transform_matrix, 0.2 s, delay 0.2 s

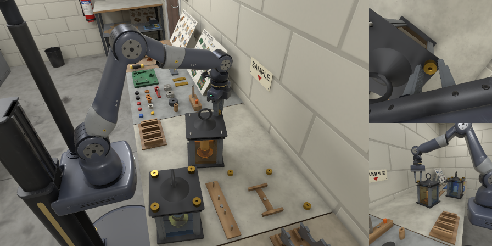R 563 75 1053, 0 0 -100, 75 66 0, 31. Base. Camera 257 -685 1652, 16 76 -63, 97 -24 -5
matrix: -0.657 0.754 0.002 0.563 0.754 0.657 0.000 0.075 -0.001 0.001 -1.000 1.053; gripper: 0.031
base: 0.000 0.000 0.000

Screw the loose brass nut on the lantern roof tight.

matrix: -0.858 0.514 0.000 0.562 0.514 0.858 -0.001 0.076 -0.001 0.000 -1.000 1.053
